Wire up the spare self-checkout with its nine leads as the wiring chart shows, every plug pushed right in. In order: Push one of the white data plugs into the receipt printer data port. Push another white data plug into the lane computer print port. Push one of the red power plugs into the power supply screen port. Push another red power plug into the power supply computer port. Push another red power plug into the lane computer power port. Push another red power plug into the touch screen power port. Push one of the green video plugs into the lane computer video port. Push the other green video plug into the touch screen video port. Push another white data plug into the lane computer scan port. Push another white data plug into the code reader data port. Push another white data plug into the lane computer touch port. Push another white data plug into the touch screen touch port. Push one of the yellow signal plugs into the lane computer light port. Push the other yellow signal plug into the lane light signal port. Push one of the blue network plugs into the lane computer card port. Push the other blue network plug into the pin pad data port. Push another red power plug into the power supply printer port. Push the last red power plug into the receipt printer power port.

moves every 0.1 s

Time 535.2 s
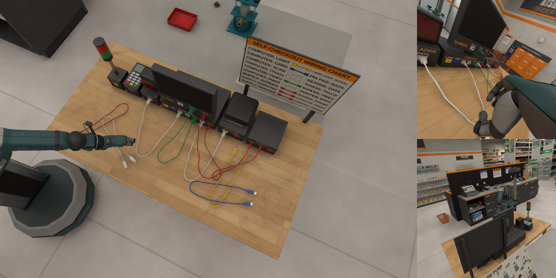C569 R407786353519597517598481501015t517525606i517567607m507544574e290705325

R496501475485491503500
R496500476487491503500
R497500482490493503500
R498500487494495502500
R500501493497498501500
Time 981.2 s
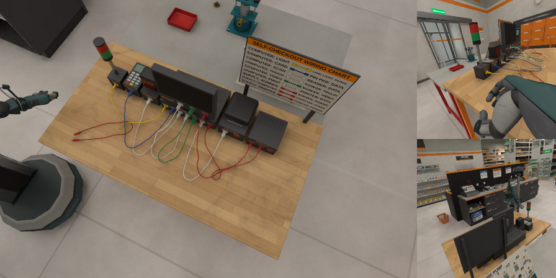C569 R301786423506564576600498493012t517527606i518565607m507543574e232684350

R444501514496489501500t500501500
R444501513497489501500
R445501513497488501500
R450501513497489501500
R460500510498491501500
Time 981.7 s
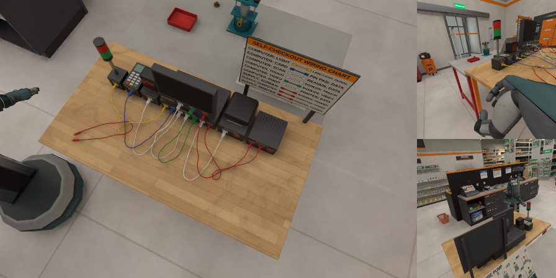C569 R275787428492569572599500512012t517527606i518566607m507543574e221679348

R472500507498494500500
R485500505499496500500
R493500503
hold
hold
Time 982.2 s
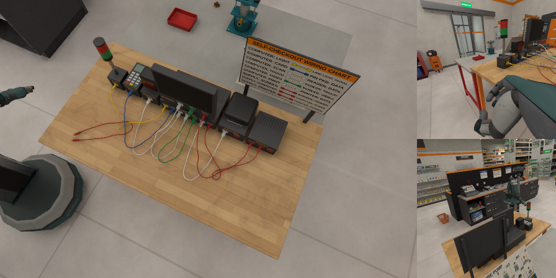C569 R269787430489569571599500516012t517527606i518566607m507543574e219679347

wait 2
B500500499
B500500496
B500500494
hold
B503500498
